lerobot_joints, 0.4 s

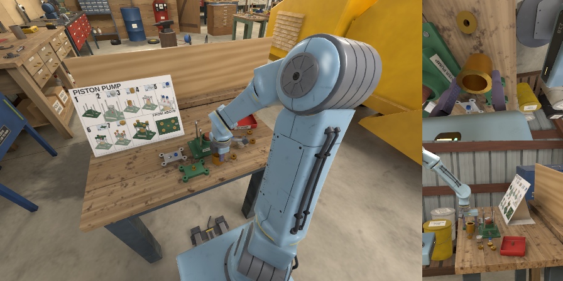R joints 49 16 47 130 -30 47 -91, 405 -50 60, 0 -1 -100, -100 0 0, 56. Torso joints 380. Base. Camera 17 153 573, 67 -28 -69, -38 -92 0
{"j1.pos": 48.7, "j2.pos": 15.6, "j3.pos": 47.1, "j4.pos": 130.4, "j5.pos": -30.4, "j6.pos": 47.0, "j7.pos": -91.3, "grip.pos": 77, "t1.pos": 380.3, "forward.pos": 0.0, "left.pos": 0.0, "turn_left.pos": 0.0}

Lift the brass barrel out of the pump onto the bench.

{"j1.pos": 46.7, "j2.pos": 17.4, "j3.pos": 45.3, "j4.pos": 131.6, "j5.pos": -32.3, "j6.pos": 43.6, "j7.pos": -87.5, "grip.pos": 58, "t1.pos": 380.5, "forward.pos": 0.2, "left.pos": 0.0, "turn_left.pos": 0.0}
